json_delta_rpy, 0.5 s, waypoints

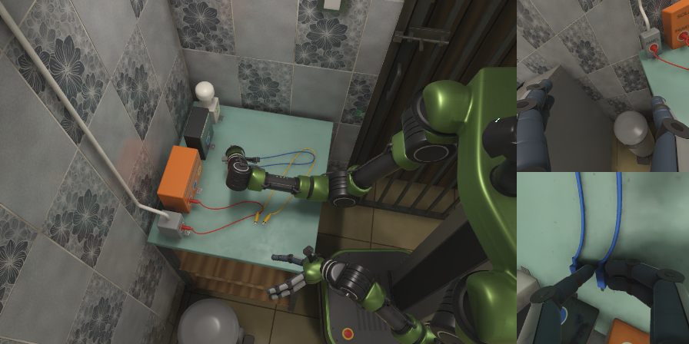R 611 -405 789, 14 -37 -92, -5 92 -38, 15, tips 0 -21 145, 12 12 130, -12 12 131. L 467 53 951, 97 7 -25, -8 -83 -55, 126, tips 0 75 145, 12 -74 147, -12 -74 147. Base. Camera 487 353 2156, 2 -46 -89, -100 0 -2

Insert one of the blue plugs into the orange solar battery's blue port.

{"right": {"position": {"x": -0.1, "y": 0.5, "z": -1.7}, "grip": 0.04, "thumb": {"thumb_x": 0.0, "thumb_y": 11.4, "thumb_z": 0.3}, "index": {"index_x": 0.0, "index_y": 0.0, "index_z": -0.1}, "middle": {"middle_x": 0.0, "middle_y": 0.0, "middle_z": -0.6}}, "left": {"position": {"x": 0.1, "y": 0.0, "z": 0.0}, "rotation": {"roll": -0.1, "pitch": -0.1, "yaw": 0.0}}, "base": {"forward": 0.2, "left": 0.0, "turn_left": 0.0}}
